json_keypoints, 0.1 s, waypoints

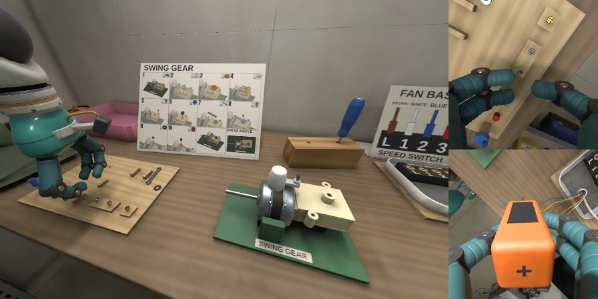R 334 -332 327, -1 0 -100, 67 -74 0, 36, tips 0 -26 145, 12 26 146, -12 26 146. L 384 293 75, 3 0 -100, -96 -29 -3, 16, tips 0 17 130, 12 -17 131, -12 -16 131. Base. Head 5 32. Camera 197 8 286, 84 8 -53, 9 -100 0
{"right": {"points": [335.1, -332.0, 446.8, 315.8, -311.8, 326.8, 353.1, -353.0, 326.7], "thumb": [0.0, -26.3, 144.9], "index": [11.5, 26.5, 146.4], "middle": [-11.5, 26.0, 146.3]}, "left": {"points": [380.4, 292.9, 194.8, 366.1, 287.8, 74.4, 401.0, 298.5, 75.3], "thumb": [0.0, 17.2, 130.0], "index": [11.5, -16.7, 130.9], "middle": [-11.5, -16.2, 130.7]}, "base": [0.0, 0.0, 0.000], "head": [0.094, 0.560]}

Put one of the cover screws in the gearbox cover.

{"right": {"points": [335.6, -331.1, 448.6, 321.3, -316.5, 328.7, 348.5, -346.6, 328.6], "thumb": [0.0, 3.6, 132.0], "index": [11.5, 2.1, 138.4], "middle": [-11.5, 1.3, 136.5]}, "left": {"points": [383.3, 308.8, 166.9, 366.7, 303.2, 46.7, 401.3, 315.3, 47.0], "thumb": [0.0, 17.6, 130.1], "index": [11.5, -16.3, 130.9], "middle": [-11.5, -15.8, 130.7]}, "base": [0.0, 0.3, 0.000], "head": [0.081, 0.543]}
